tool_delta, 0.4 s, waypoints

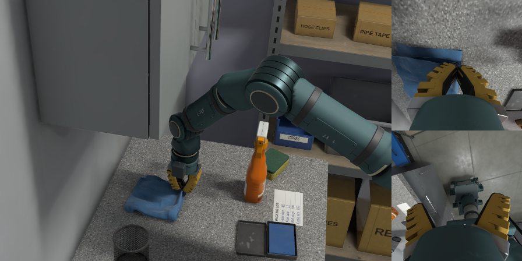R 714 810 1202, 0 100 0, 95 0 -31, 87. L 17 1027 1172, 0 100 0, 95 0 -31, 1. Camera 1058, 3 59 81, 100 -5 0

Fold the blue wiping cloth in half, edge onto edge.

R500500500 L509503500500500503499
